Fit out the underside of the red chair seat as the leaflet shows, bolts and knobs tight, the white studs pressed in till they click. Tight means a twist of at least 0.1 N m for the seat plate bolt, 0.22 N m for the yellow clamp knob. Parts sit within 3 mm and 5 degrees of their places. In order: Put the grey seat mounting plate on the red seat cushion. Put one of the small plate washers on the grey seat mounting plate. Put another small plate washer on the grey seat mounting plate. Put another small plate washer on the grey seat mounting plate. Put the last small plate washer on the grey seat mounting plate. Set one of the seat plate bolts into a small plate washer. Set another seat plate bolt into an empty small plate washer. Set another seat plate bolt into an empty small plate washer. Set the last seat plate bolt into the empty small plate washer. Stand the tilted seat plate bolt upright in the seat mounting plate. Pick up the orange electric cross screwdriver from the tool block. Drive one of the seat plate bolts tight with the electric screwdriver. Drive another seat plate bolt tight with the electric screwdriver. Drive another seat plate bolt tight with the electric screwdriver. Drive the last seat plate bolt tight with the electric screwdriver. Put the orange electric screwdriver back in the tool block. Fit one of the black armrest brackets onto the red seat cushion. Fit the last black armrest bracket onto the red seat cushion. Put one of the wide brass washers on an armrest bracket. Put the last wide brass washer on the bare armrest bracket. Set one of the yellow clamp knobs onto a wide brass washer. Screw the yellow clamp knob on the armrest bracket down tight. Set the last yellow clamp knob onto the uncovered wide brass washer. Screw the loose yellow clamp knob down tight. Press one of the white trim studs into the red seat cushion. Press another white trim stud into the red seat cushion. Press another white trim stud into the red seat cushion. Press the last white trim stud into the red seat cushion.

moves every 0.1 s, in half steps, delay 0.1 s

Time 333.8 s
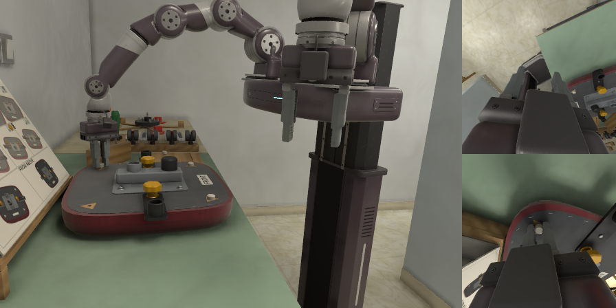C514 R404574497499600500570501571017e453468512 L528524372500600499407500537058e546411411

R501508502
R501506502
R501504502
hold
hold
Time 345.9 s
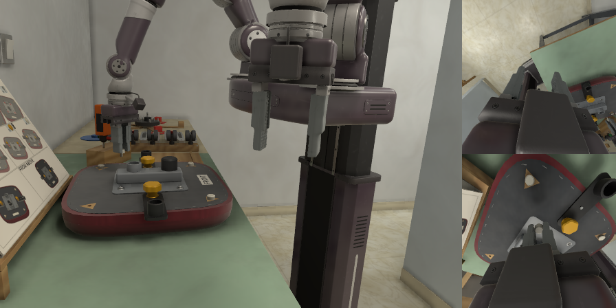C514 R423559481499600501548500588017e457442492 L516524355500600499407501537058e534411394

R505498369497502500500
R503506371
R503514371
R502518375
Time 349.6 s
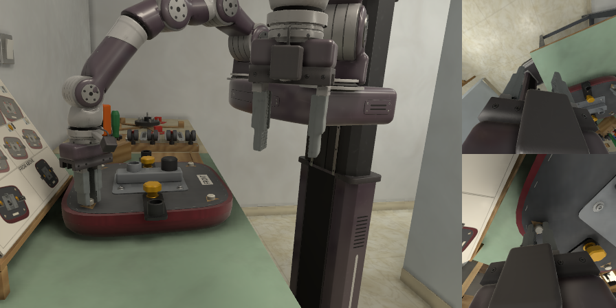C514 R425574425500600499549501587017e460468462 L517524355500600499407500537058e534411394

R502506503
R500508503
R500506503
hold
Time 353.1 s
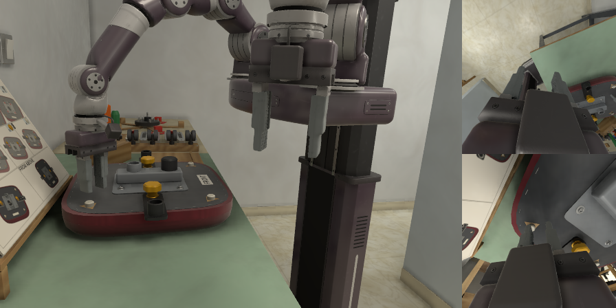C514 R425567433499600499549501587028e461458467 L517524355500600499407500537058e534411394

R513438614502496499500
R512444620
R512452620502496499522
R512456623503496500500
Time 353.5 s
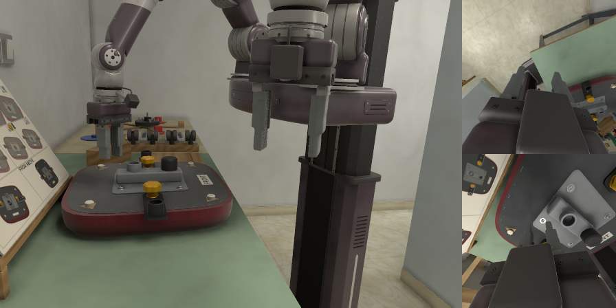C514 R427554457499600498546502589028e463440482 L517524355500600499407500537058e534411394

R514456626504496499500
R512458627503496498500
R512458627502496499500
R514460626502496499500
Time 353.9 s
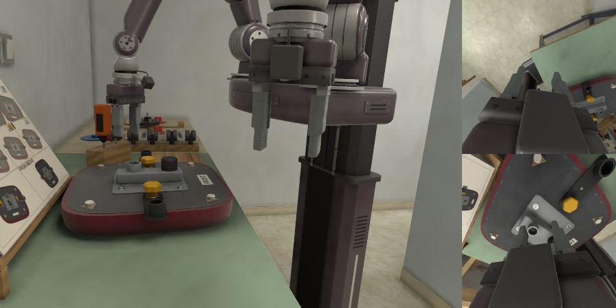C514 R429545483499600499544502590050e466429498 L517524355500600499407500537058e534411394

R514460626503496500500
R513460624504496499500
R514458626503496498500
R513458624502496499500
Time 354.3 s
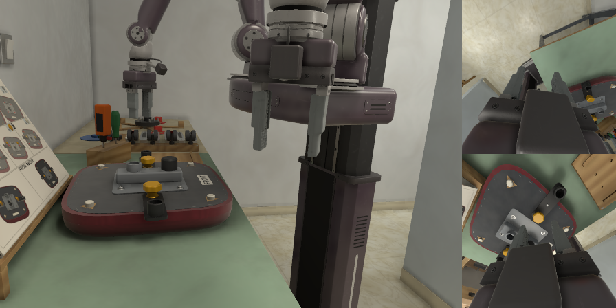C514 R432536509499600499541501591050e473421513 L517524355500600499407500537058e534411394

R512460620503496500500
R513466609504496499500
R510472588
R507478565502498499500
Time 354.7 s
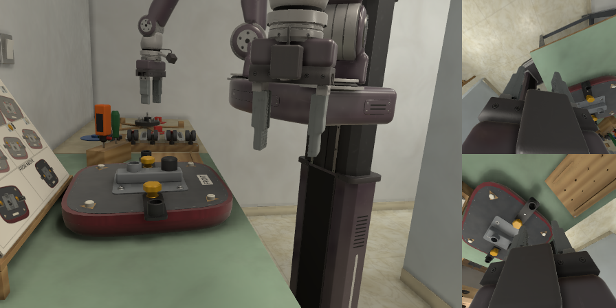C514 R435527536499600499538501593050e480416526 L517524355500600499407500537058e534411394

R503486540502498499500
hold
hold
hold
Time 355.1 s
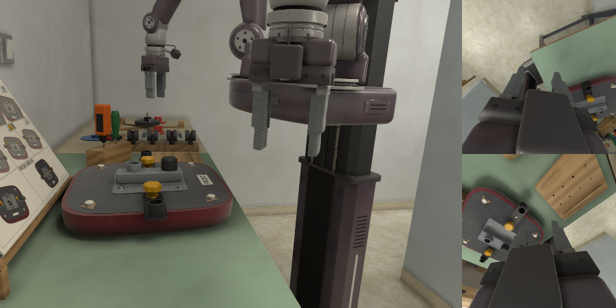C514 R435525544499600500537500593050e480416527 L517524355500600499407500537058e534411394

hold
hold
hold
R502500499
hold
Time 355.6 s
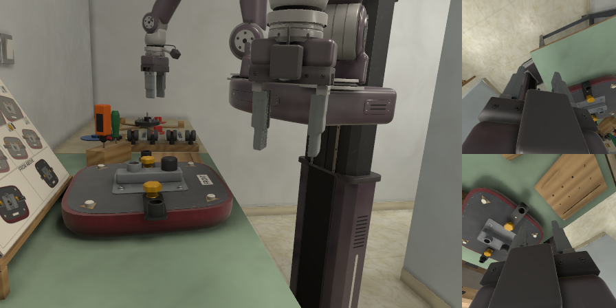C514 R435525543499600500537500593050e480416527 L517524355500600499407500537058e534411394

hold
hold
hold
hold
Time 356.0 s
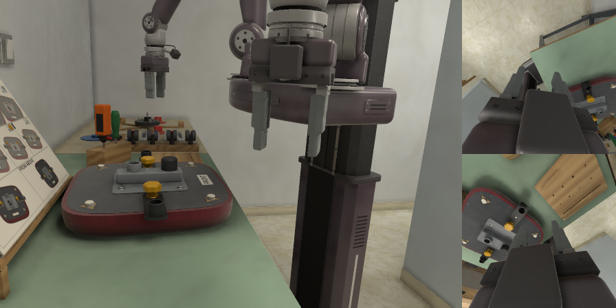C514 R435525543499600500537500593050e480416527 L517524355500600499407500537058e534411394

hold
hold
hold
hold
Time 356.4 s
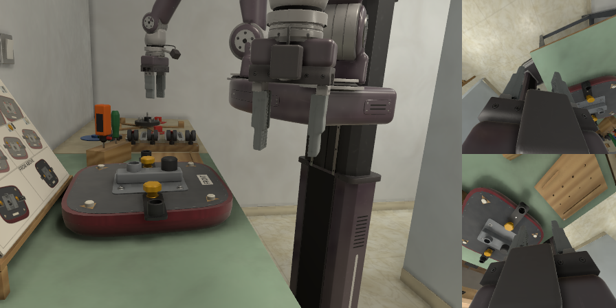C514 R435525543499600500537500593050e480416527 L517524355500600499407500537058e534411394

done
